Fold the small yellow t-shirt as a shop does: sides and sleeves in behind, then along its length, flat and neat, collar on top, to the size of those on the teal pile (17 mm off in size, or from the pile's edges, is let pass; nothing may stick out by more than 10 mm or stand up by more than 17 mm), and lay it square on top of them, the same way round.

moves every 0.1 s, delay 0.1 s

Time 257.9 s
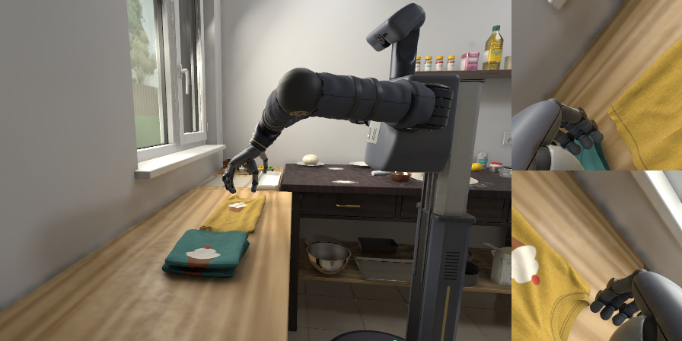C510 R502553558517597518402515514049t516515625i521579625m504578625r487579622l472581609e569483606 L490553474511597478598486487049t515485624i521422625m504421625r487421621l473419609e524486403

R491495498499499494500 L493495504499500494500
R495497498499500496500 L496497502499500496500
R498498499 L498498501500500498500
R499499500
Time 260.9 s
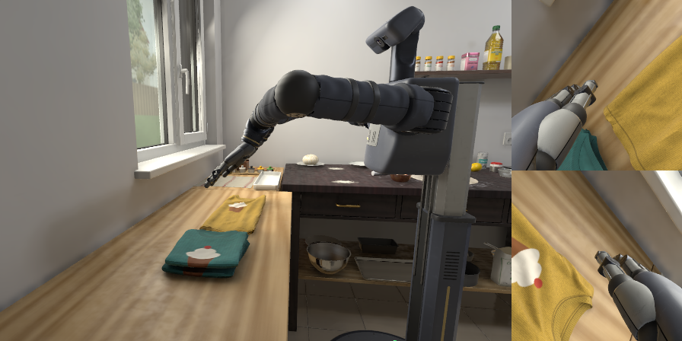C510 R501553557519597516402517513030t556604575i527643597m504654602r482645597l460623585e569485606 L490553475514597479598483487030t555396574i527356597m504346602r482355597l461379588e524487403

R520515499497501511500 L520515497506499511500
R523518498496500513500 L523519497507500511500
R525521498496500514500 L525520497507500512500
R525522498496500514500 L525522497507500512500
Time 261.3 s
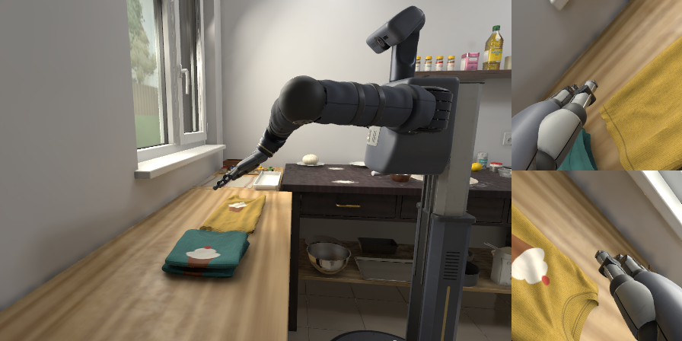C510 R509560556502599512401500513029t556604575i527643597m504653602r482645597l460623585e579492612 L498559475499599488599500487030t555396574i527356597m504346602r482355597l461379588e525494397

R523522499496500513500e514513507 L523523498507500511500e503520494
R521522499496499511500e520515508 L521523498506501510500e502519497
R519522498497499510500 L519523497505501509500
R518523499498499508500 L517523498504501508500
